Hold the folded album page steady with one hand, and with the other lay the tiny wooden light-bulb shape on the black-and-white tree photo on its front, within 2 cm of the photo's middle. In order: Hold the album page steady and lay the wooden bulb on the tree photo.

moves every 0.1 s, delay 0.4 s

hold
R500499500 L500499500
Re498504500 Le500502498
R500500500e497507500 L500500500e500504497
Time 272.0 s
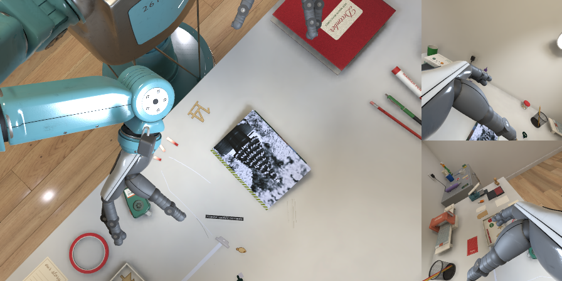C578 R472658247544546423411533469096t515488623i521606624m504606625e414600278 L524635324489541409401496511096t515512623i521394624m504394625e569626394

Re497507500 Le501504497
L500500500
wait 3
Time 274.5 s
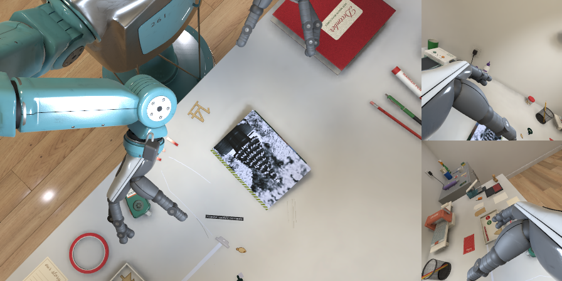C578 R472667247544546423411533469094t515488623i519606624m504588624e416602285 L526646322488543410401494510096t515512623i521394624m504394625e572638390

hold
R504503497500498501500t500505501i500490501 L502505497500502499500t500496501i500505501m500505500
R507506493500495503500t500511502i500484501e501508490 L505510494501505498500e507503512
R512510489500491505500t500512501i500484497e500515483 L508517490502508497500i500505501m500505500e510505520
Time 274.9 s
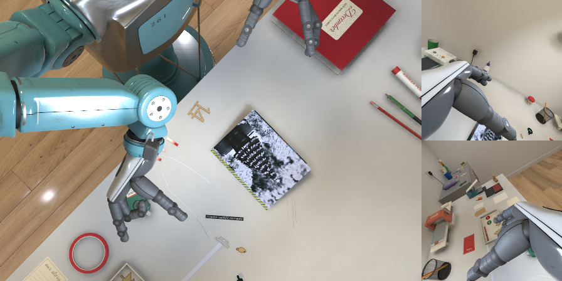C578 R472667247544546423411533469072t515488623i516605624m506544576e416602285 L526646322488543410401494510096t515512623i521394624m504394625e572638390

R515514486501489506500t500511499i500487489e500520479 L510521487502510496500t500494500i500505500m500505500e512514522
R517517483501486508500t500510494i500488483e499525476 L512527484503513496500t500496501i500502500m500501500e514525523
R519520482501484509500t500511488i501490486e498528476 L514531482504515495500t500487502i500508501m500504500
R519522483500484509500t500512484i501490493e501522482 L515532482504515494500t500498500i500501500m500501500
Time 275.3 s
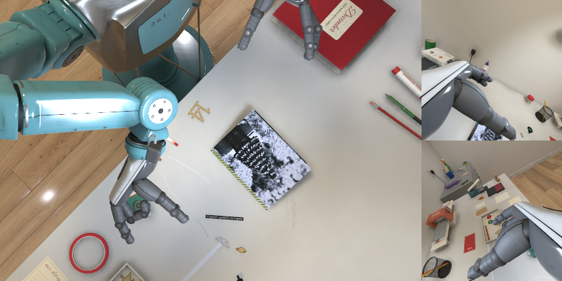C578 R474668246546547425411531466062t515492624i516596625m506543575e416604283 L527648320486543411401495514096t515509624i521399625m504397625e574639392

R518523485500484509500t500510487i501490498 L515533482503515495500t500490501i500506501m500504500
R518523487501483509500t501512492i500495500 L515533482503515495500t500504499i500497499m500501500e506531518
R517524488501483509500t501511497i500496500 L515533482503515495500e504525516
R516526489501483509500t500502499i500497499e505513491 L514533482504515494500
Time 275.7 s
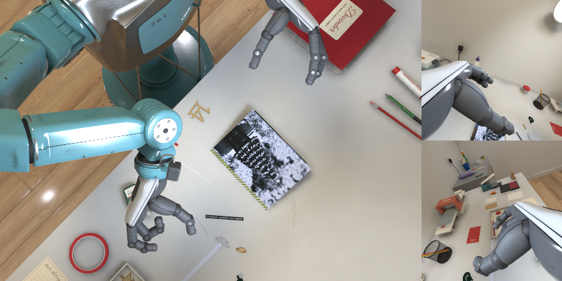C578 R481675239553554435416522450038t516507620i516578610m506543575e416613274 L531659314473549417405500531086t515503625i521403626m504401625e579648401

R516528491501484509500t500502499i501492497m500500498e504519488 L514533483504515494500
R515529493501484509500i500499500m500500499e504521488 L513534483503515495500
R515529495500483509500t501502500m500500501e507515492 L513534483503515495500
R515530497501483509500i500501501m500500501 L511534484504515495500
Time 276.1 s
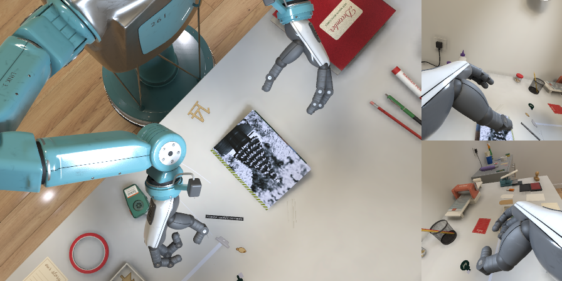C578 R489685234560562449429512431021t516521607i517570608m506543575e418619270 L537674306460555427414505551081t515500625i521405626m504403625e582659409

R515531498501484509500t501506499i501494498m500500498 L509534484504516495500
R516533500501484509500t500501500i500500499m500501500e510518491 L508535484504516495500
R516534502501484509500t500501500i500502500m500500501e510523490 L507535485503515494500
R515533503501485508500e510520492 L504534486503514494500e493478473
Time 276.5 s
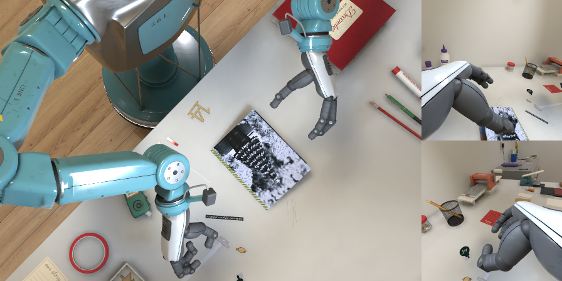C578 R496698231561571465446504416017t517523606i517567607m506543574e421626265 L542688300450563440428509569084t515503625i521403625m504403625e582663410

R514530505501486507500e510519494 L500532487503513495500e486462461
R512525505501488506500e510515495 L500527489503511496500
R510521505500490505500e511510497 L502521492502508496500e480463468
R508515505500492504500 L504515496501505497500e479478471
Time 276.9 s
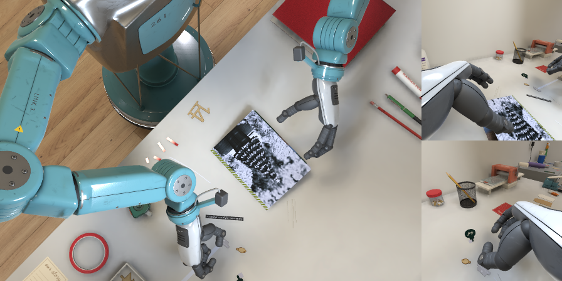C578 R502712232557580480467500406014t517526606i518566607m506544574e426632262 L545704294443570457447509584085t515503625i521403625m504403625e581660404

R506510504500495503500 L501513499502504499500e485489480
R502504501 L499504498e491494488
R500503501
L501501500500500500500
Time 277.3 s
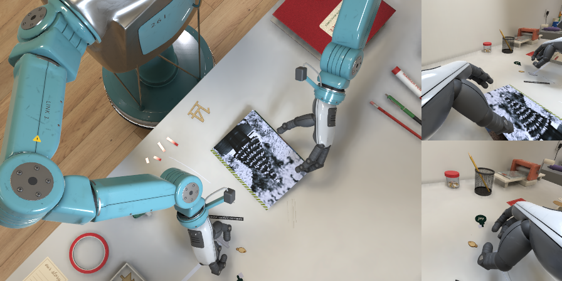C578 R507724234552585491485498401015t517526606i518568607m506543575e431639260 L545715289442575469462509592085t515503625i521403625m504403625e573644387

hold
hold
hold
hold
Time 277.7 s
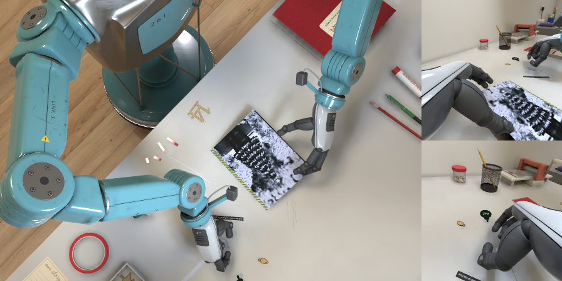C578 R509727235549587493489498401015t517526606i518568607m506543575e433639260 L545719289441576472466508594085t515503625i521403625m504403625e569641381

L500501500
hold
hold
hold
